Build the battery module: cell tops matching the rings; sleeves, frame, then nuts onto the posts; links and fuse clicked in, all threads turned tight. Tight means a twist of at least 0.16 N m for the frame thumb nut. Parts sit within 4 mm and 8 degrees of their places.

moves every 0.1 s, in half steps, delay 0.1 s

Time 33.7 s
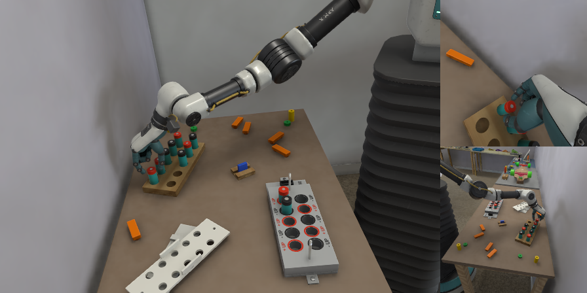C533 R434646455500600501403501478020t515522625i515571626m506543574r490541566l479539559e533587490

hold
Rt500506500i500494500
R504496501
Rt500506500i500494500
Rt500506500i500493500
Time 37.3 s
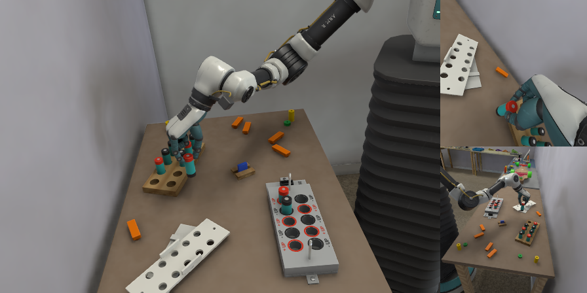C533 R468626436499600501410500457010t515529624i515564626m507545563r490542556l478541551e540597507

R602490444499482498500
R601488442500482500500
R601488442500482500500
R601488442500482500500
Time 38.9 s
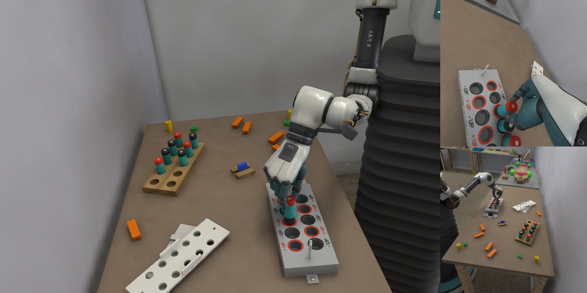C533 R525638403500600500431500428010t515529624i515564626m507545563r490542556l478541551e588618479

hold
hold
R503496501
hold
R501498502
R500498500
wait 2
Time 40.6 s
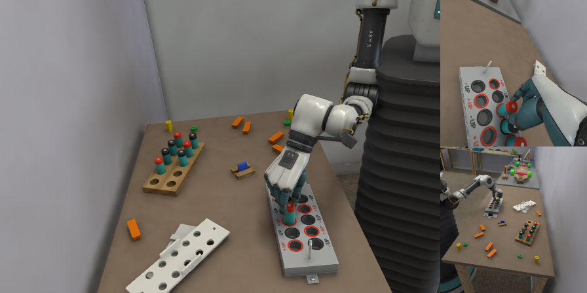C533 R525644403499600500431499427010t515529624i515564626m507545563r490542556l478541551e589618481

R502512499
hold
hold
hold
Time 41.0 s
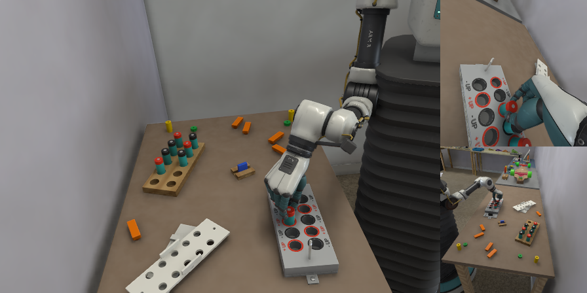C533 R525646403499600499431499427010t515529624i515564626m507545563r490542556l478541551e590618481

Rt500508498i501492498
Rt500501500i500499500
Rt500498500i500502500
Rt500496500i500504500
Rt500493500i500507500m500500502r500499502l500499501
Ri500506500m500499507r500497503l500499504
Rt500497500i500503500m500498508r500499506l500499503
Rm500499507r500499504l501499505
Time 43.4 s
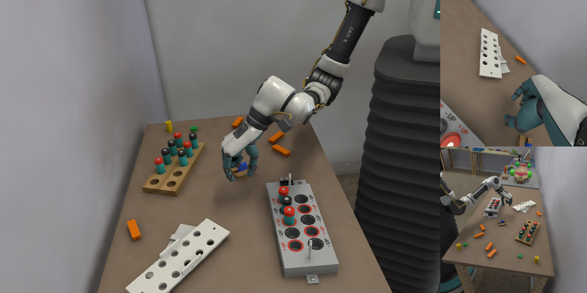C533 R497638432500600499403500474020t515523625i515572626m507544574r490540566l479539559e565614501

R428494576501542502500
R428494576502542499500
R427494574500542500500
R427494574500542500500
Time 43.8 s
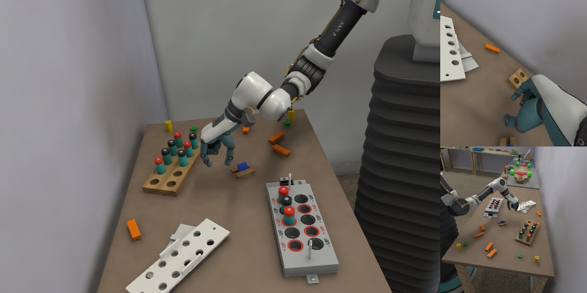C533 R482637447500600500400500503020t515523625i515572626m507544574r490540566l479539559e554607510

R429494573500540500500
R427494574502542499500
R428496571503540501500
R431500568501540502500
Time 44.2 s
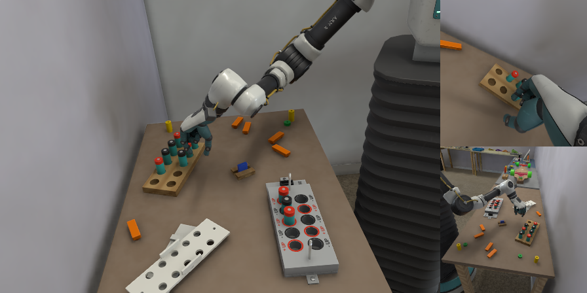C533 R467637462500600499405500531020t515523625i515572626m507544574r490540566l479539559e544599515

R443504558501532502500
R461510542500524500500
R481510521500512500500
R494504508
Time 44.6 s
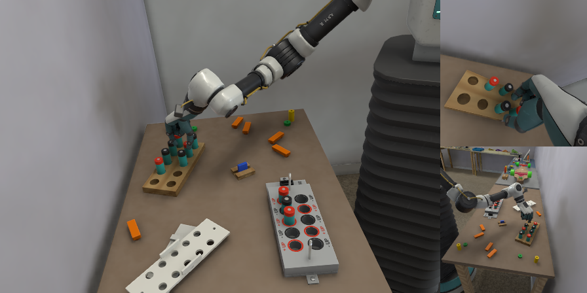C533 R455638473500600500414500551020t515523625i515572626m507544574r490540566l479539559e539595513

hold
hold
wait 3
R504498499
R503498497
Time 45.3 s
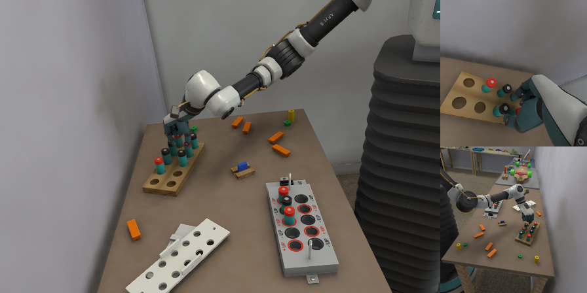C533 R454639474500600500415500553020t515523625i515572626m507544574r490540566l479539559e539595513

hold
hold
hold
R502508499
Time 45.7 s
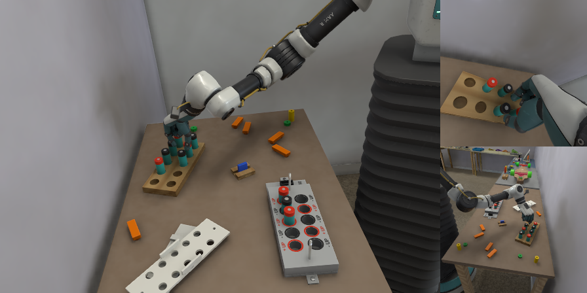C533 R454640474500600500415500553020t515523625i515572626m507544574r490540566l479539559e539595512

R502522499503500501500
R502532499
R502532499
R502518499500500500500
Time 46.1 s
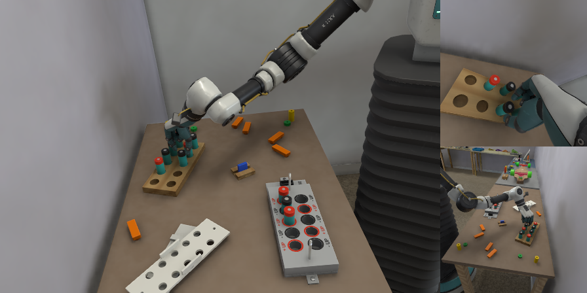C533 R454645474500600501415499553020t515523625i515572626m507544574r490540566l479539559e541597510

R502506499
hold
Rt500505500i500493500
hold
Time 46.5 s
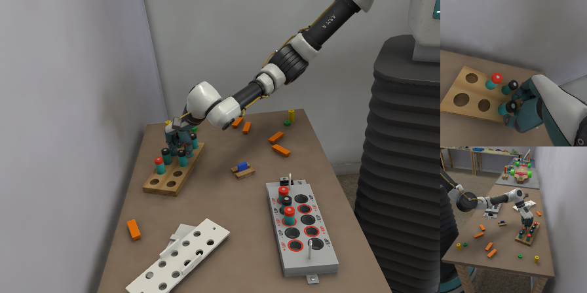C533 R454647474500600501415500553020t515523625i515572626m507544574r490540566l479539559e541598509

Rt500505500i500492500
Rt500505500i501492500
Rt500501500i500497499
Rt500506498i501492497m500500499
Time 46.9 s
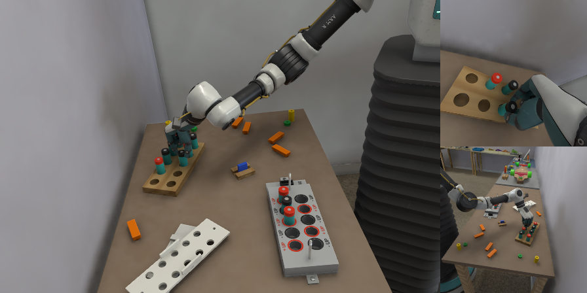C533 R454647474500600501415500553012t515527625i515564627m507544574r490540566l479539559e541598509

Rt501512497i502488496m500500497r500500497l500501498
Rt501516495i502485495l501500497
Rm500500497
Rm500500497r500500497l501501497
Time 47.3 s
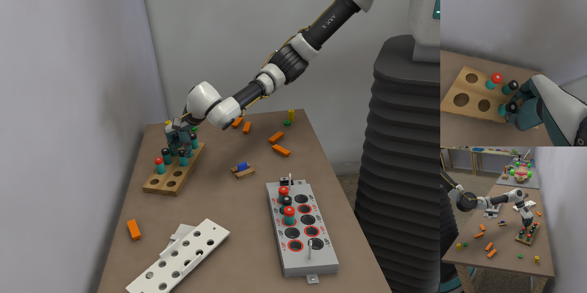C533 R454647474500600501415500553010t515528624i515563625m507544572r490540563l479539557e541598509

Rm500500497l500500498
Rm500500497r500500497l500500498
Rt502515496m500500497r500500497l500500498
hold
R503488501m500500497r499501497l500501498
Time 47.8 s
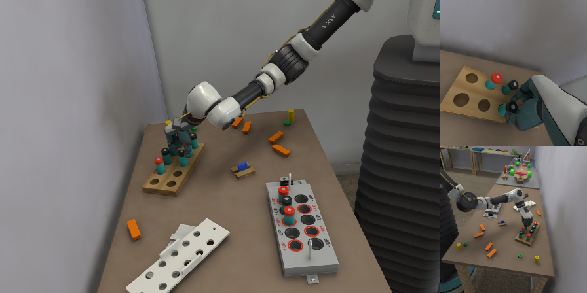C533 R454647474500600501415500553010t515528624i515563625m507544568r491540560l479539554e541598509

R503474501
R507452496500498500500t501515496m500500497l500501498
R515430487500494500500
R530420469500484500500m500501498r500502499l500501499
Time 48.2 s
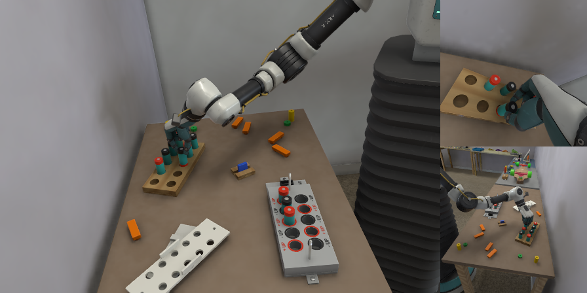C533 R454643474500600501415500553011t515528624i515563625m507544565r490540557l479540552e541596511

R552428446500472500500
R571446425500464500500
R578468416499460498500
R580478414499458498500
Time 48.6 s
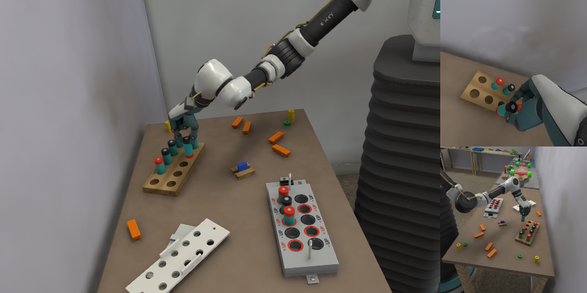C533 R463630464499600501408499538011t515528624i515563625m507545563r490542556l478541551e540595514

R577484412499458498500
R579484412500458500500
R580486414500458500500
R580484414500458500500
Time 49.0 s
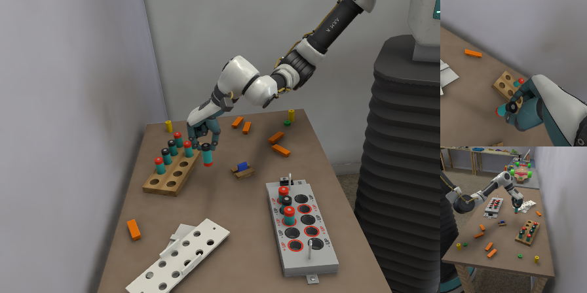C533 R478627447500600501401500511011t515528624i515563625m507545563r490542556l478541551e548603507

R580484414499456498500
R578484414499458498500
R578486414500458500500
R578486414498458501500
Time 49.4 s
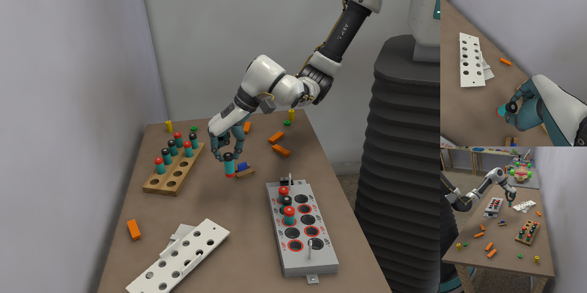C533 R493624430500600501402500482011t515528624i515563625m507545563r490542556l478541551e559611494

R580486414498456501500
R580484414500456500500
R580486416500458500500
R580496416499458498500
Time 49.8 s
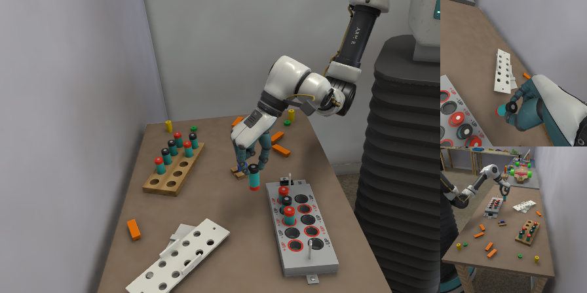C533 R508622413499600501411500454011t515528624i515563625m507545563r490542556l478541551e572614479

R578514416499460498500
R566542431500466500500
R546570452498476501500
R526578477498486501500
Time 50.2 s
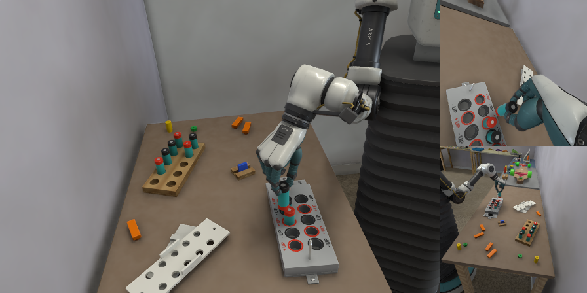C533 R522625397500600501426500432011t515528624i515563625m507545563r490542556l478541551e585613467

R510564493
R504536499
R501514502
hold
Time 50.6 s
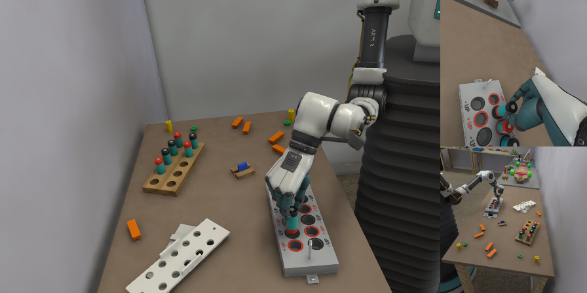C533 R525638393500600500431500428011t515528624i515563625m507545563r490542556l478541551e589615470

hold
hold
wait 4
R504496501502500499500
R504500501504498499500
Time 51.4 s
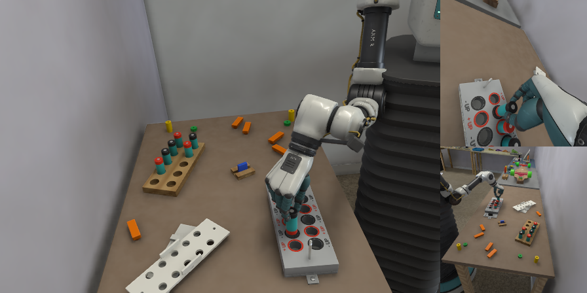C533 R525639394500600500431500428011t515528624i515563625m507545563r490542556l478541551e589615471

R504506499
R502512499
R502518499
R503524501
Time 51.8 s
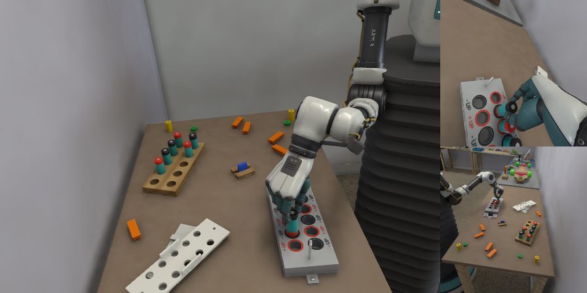C533 R525640393500600502431501427011t515528624i515563625m507545563r490542556l478541551e589615470

R503524501
R503522501
R503512501
hold
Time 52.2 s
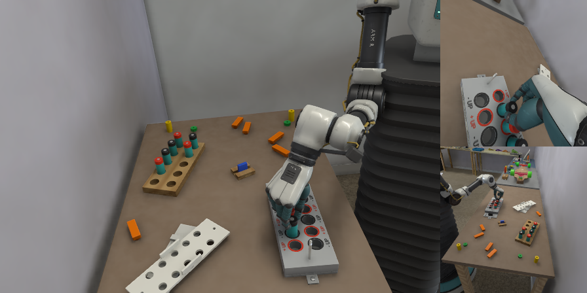C533 R525646393500600502431501427011t515528624i515563625m507545563r490542556l478541551e589615472

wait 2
Rt501508498i501493498
Rt500501500i500499500
Rt500498500i500502500
Rt500496500i500504500
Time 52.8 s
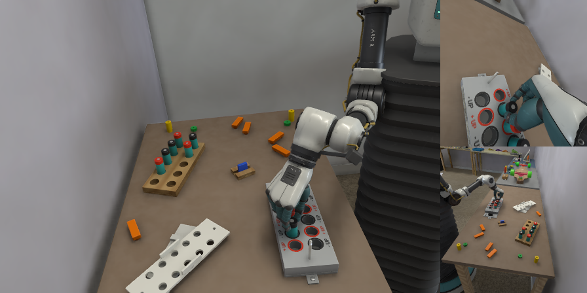C533 R525646394500600502431501427012t515528624i515564626m507545563r490542556l478541551e589615472

Rt500494500i500507500m500500502r500499502l500499501
Rm500498506r500497503l501497503
Rt500498500m499498507r500499506l501498505
Ri500501500m499499508r500499504l500499503
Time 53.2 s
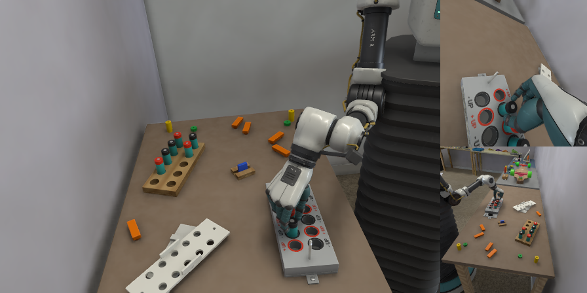C533 R525646394500600502431501427020t515522624i515570626m507545565r490541558l478540552e589615472

R504488499t500501500r500500503l500500502
R504474499m500500502r500500502l500501503
R494462506500502500500m500500502r500500502
R478462522500506500500r500500502
